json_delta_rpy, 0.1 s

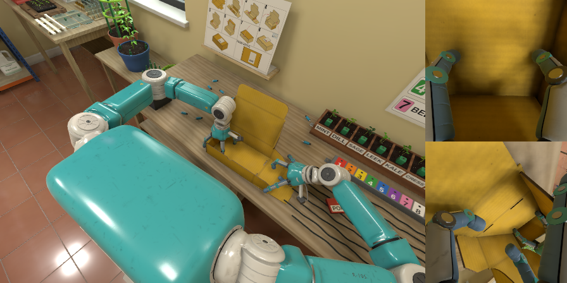R 417 -211 41, 4 70 -71, 3 71 70, 39, tips 0 -26 111, 94 0 110, 0 26 111, -96 0 108. L 418 49 14, 0 2 -100, -72 -69 -2, 118, tips 0 66 123, 66 0 123, 0 -66 124, -65 0 123. Base. Camera -51 -229 733, 51 34 -79, 59 -81 3

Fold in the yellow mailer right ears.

{"right": {"index": {"index_x": -2.9, "index_y": 0.0, "index_z": 3.0}, "ring": {"ring_x": 4.2, "ring_y": 0.0, "ring_z": 3.2}}, "left": {"grip": 0.93}}
